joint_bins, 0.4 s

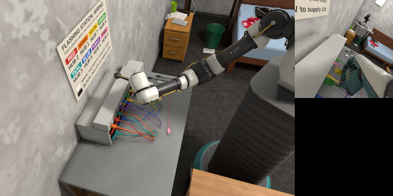R joints 30 28 64 -10 -115 132, 404 -562 944, 12 -15 -98, -86 -50 -2, 0, tips 18 38 107, 20 52 109, 7 45 62, -10 43 55, -22 42 50. Torso joints 438. Base. Camera 874 10 1768, -45 -47 -76, -72 69 0

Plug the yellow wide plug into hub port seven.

133 129 118 127 134 127 0 128 128 128 128 128 128 128 128 128 128 128 128 128 128 128 128 128 128 128
